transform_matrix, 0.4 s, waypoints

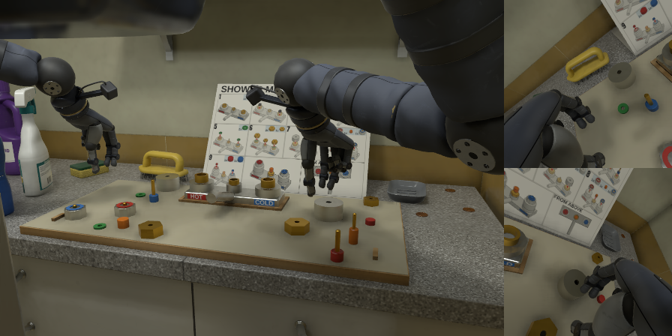R 489 -201 102, 0 0 -100, 90 -44 0, 39, tips 15 18 125, 24 71 126, 6 73 125, -10 40 66, -22 39 60. L 531 283 110, 0 0 -100, -100 -2 0, 43, tips 15 -18 125, 23 -76 126, 6 -76 125, -10 -40 66, -21 -39 59. Camera -262 -254 335, 94 23 -26, 23 -97 -1
right matrix: 0.438 0.899 0.000 0.489 0.899 -0.438 0.004 -0.201 0.004 -0.002 -1.000 0.102; gripper: 0.039; thumb: 0.015 0.018 0.125; index: 0.024 0.071 0.126; middle: 0.006 0.073 0.125; ring: -0.010 0.040 0.066; little: -0.022 0.039 0.060
left matrix: 0.020 -1.000 0.004 0.531 -1.000 -0.020 0.002 0.283 -0.002 -0.004 -1.000 0.110; gripper: 0.043; thumb: 0.015 -0.018 0.125; index: 0.023 -0.076 0.126; middle: 0.006 -0.076 0.125; ring: -0.010 -0.040 0.066; little: -0.021 -0.039 0.059

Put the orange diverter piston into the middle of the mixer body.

right matrix: 0.641 0.767 0.000 0.428 0.767 -0.641 0.001 -0.265 0.001 -0.001 -1.000 0.095; gripper: 0.036; thumb: 0.015 0.022 0.124; index: 0.024 0.073 0.125; little: -0.021 0.039 0.060
left index: 0.024 -0.076 0.126; ring: -0.010 -0.040 0.067
